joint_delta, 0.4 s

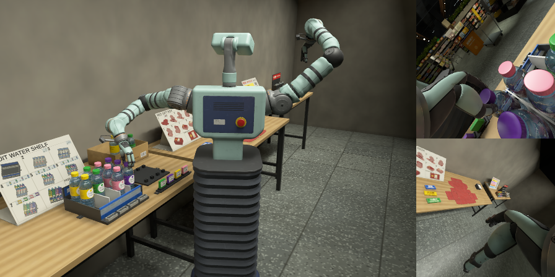R joints 7 130 22 86 152 -94 41, 382 -409 611, 0 0 -100, 100 0 0, 81, tips 13 -10 103, 18 89 104, 3 90 105. L joints 64 53 140 121 -87 -77 98, -107 469 157, -3 -3 -100, 62 78 -4, 20, tips 13 -21 104, 18 -55 105, 4 -52 105. Torso joints 375. Base. Camera -1565 -8 759, 95 6 -30, 7 -100 0

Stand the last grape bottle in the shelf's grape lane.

R499500500500500501499500t500500500 L498497494503507490497506t500502500i500498500m500497500 B500500500
